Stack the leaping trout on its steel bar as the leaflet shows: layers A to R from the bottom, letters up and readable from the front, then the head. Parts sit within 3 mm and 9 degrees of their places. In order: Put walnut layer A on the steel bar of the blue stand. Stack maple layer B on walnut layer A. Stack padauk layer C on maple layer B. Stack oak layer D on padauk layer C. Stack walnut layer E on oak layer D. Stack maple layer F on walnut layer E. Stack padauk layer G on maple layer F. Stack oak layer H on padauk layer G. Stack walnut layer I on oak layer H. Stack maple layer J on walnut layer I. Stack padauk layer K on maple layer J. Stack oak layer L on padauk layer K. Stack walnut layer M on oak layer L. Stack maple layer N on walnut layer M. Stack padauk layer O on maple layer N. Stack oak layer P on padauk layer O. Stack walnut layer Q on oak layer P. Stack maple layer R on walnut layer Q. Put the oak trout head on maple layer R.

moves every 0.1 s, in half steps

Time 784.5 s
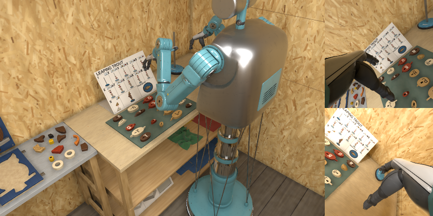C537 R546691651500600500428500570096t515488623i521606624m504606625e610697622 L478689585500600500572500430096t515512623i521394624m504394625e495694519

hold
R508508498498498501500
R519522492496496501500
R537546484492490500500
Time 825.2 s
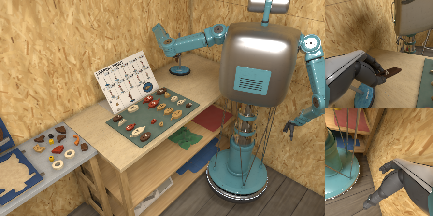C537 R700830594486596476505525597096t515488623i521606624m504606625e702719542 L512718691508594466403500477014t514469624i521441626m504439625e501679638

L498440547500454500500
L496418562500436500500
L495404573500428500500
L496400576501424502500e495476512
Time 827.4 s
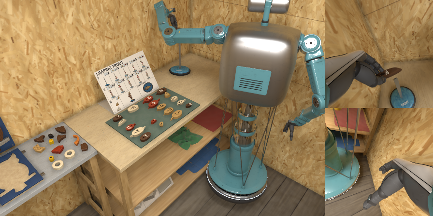C537 R700830594486596476505525597096t515488623i521606624m504606625e702719542 L514685739533594492478500402014t514469624i521441626m504439625e502668655

L525504478501490502500
L525506480501492502500
L522508483500494500500
L515508487500496500500
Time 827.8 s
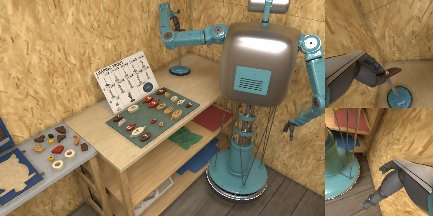C537 R700830594486596476505525597096t515488623i521606624m504606625e702719542 L518686735532595495484500401014t514469624i521441626m504439625e502672649

L508510491
L503512497500498500500
L500514500
L500514500
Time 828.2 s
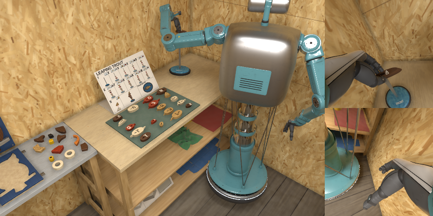C537 R700830594486596476505525597096t515488623i521606624m504606625e702719542 L519689734532595496486500401014t514469624i521441626m504439625e501674647

L500512500
hold
hold
hold
hold
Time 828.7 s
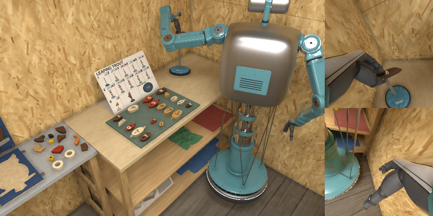C537 R700830594486596476505525597096t515488623i521606624m504606625e702719542 L519690734532595495486500401014t515469624i521441626m504440625e501674647

hold
L500508500
L500516500
L498528501499500498500
L498538501
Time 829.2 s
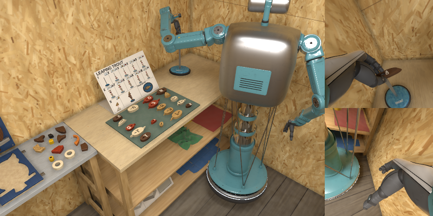C537 R700830594486596476505525597096t515488623i521606624m504606625e702719542 L519694734532595495485500401014t514469624i521441625m504440625e502675646

L500548500499500496500
L500554500
L500566500501500497500
L500576500
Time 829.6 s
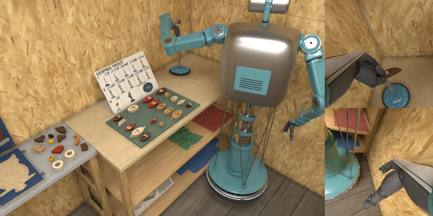C537 R700830594486596476505525597096t515488623i521606624m504606625e702719542 L519705733534594495485500401014t514469624i521441625m504440625e502679643

L500584500
L500588500
L500590500
L500590500
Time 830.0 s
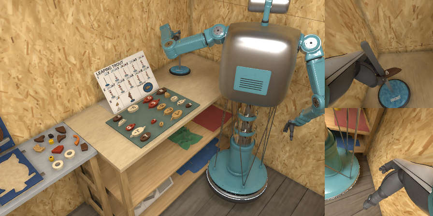C537 R700830594486596476505525597096t515488623i521606624m504606625e702719542 L519724734535594495485500401014t514469624i521441625m504440625e504684641

L500590500e506518500
L500590500
L500590500
L500590500
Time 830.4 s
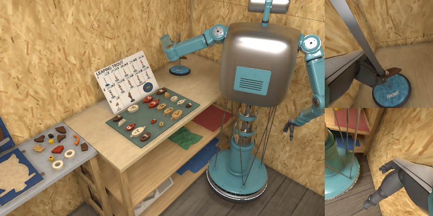C537 R700830594486596476505525597096t515488623i521606624m504606625e702719542 L519743734535594495485500401014t514469624i521441625m504440625e506689642

L500588500
L499582498
L500566500
L500548500
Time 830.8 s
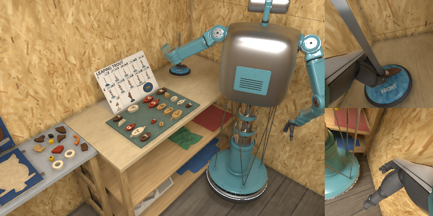C537 R700830594486596476505525597096t515488623i521606624m504606625e702719542 L519761733535594495485500401014t514469624i521441625m504440625e510697645

L500528500
L500516500
hold
hold
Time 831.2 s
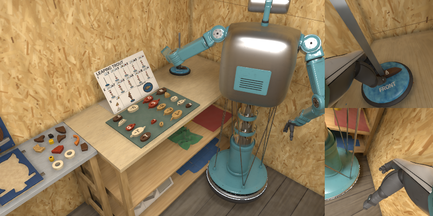C537 R700830594486596476505525597096t515488623i521606624m504606625e702719542 L519764734535594496485501401013t514469624i521441625m504440625e512699646

L499504498498500501500
hold
Lt502492499
Lt502497500i500498501m501503497
Lt501510502i498481503m501511486
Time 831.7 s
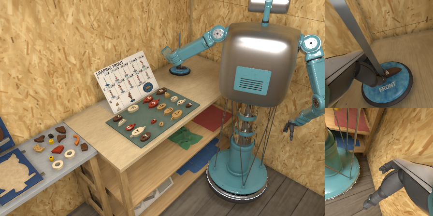C537 R700830594486596476505525597096t515488623i521606624m504606625e702719542 L519764734534594495485500401014t515469625i521441625m504440625e512699646

Lt500527502i497467502m501519467
L500500500t500539498i496462498m501515456
Li496473495m501511463
Lt500519496i497486496m501501485
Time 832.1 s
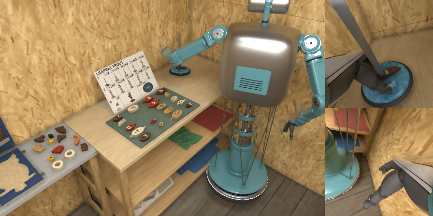C537 R700830594486596476505525597096t515488623i521606624m504606625e702719542 L519765733534594495485500401060t515504625i517400626m506457580e512699646

Lm501500495
Lm500499497
hold
hold
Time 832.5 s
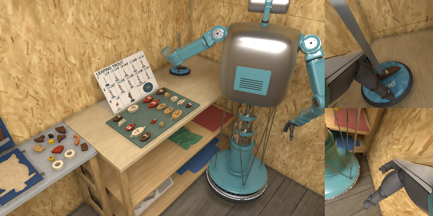C537 R700830594486596476505525597096t515488623i521606624m504606625e702719542 L519765733534594495485500401072t515512623i515395624m506456575e512699646

L494494502t500492502i500503501
L486486502t500487502i500508502
L472476504t500485501i500511501
L461466504t500489500i500512501
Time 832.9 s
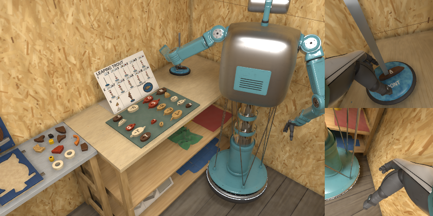C537 R700830594486596476505525597096t515488623i521606624m504606625e702719542 L516762734534594495486500401055t516500625i515403626m506456575e511698647

L456460501t500491500i500511500
L459462490t500489500i500511500
L469470459499500498500t500488500i500510500
L479476431t500490500i500511500e483486432
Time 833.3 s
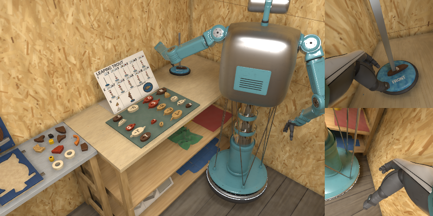C537 R700830594486596476505525597096t515488623i521606624m504606625e702719542 L507754729535594495486500401032t516485625i515419626m506456575e508694644

L489484409t500491500i500511500e487490410
L498488404t500492500i500511500
L521496412499494498500t500498500i500506500
L542502426499488496500t500496500i500504500e521512406
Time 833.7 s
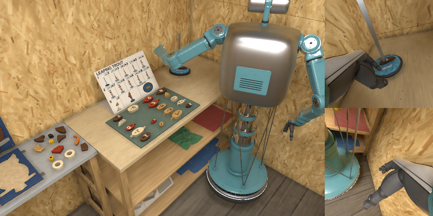C537 R700829594486596476505525597096t515488623i521606624m504606625e702719542 L509752710535593496489500401020t516478625i516430626m506456575e507693624

L550506445499486496500t500496499i500505499m500500499e529522424
L545506463499488496500t500498499i500502499m500501500e527520446
L528504481499494496500t499499500e515510472
Le503500491
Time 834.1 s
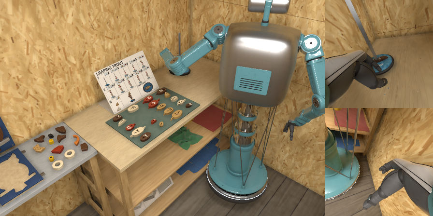C537 R700830594486596476505525597096t515488623i521606624m504606625e702719542 L517752703538593498496500400015t515475624i516432625m506457574e512697611

hold
hold
Lm500499500
B498501506
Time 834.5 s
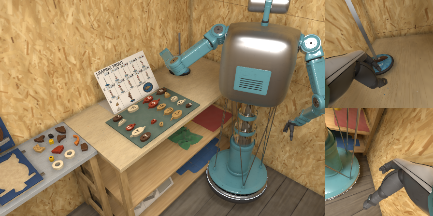C537 R700830594486596476505525597096t515488623i521606624m504606625e702719542 L517753703538593498496500400015t515475625i516432625m506457575e512696612

B496504515
B494506526
B492508536
B489510546
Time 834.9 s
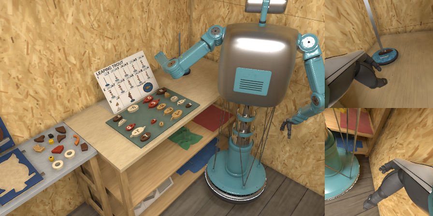C537 R696830599488596475496525597096t515488623i521606624m504606625e703719546 L504753691538593502505500400016t515475625i516432625m506456575e508696602

B487512554
B486514561
B484515567
B483516572
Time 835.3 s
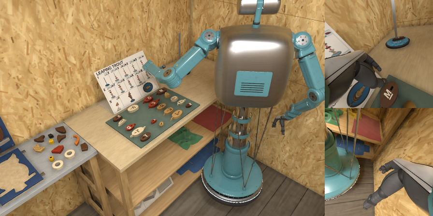C537 R686830609493596473477525594096t515488623i521606624m504606625e703719558 L480753661537593509524500403016t515475625i516432625m506456575e502696576

B482516575
B481516577
B481516577
B482516575
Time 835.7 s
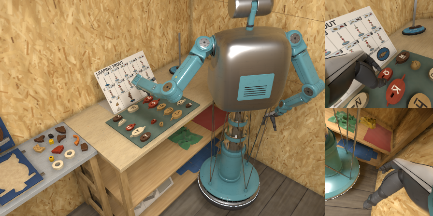C537 R674830617499596472458525587096t515488623i521606624m504606625e701719572 L461753625534592517544500410016t515475625i516432625m506456575e501696543

B483516572
B484515569
B485514563
B487512555
